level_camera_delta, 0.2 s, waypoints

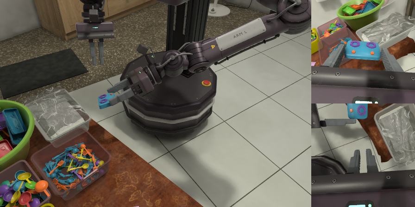R -180 458 696, 3 93 -37, -95 -9 -31, 12. L -123 505 580, -88 34 -34, -23 32 92, 77. Camera 647, 1 68 73, 100 -2 0

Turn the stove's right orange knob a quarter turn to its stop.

R498499513500500500500 L539503457504495507490
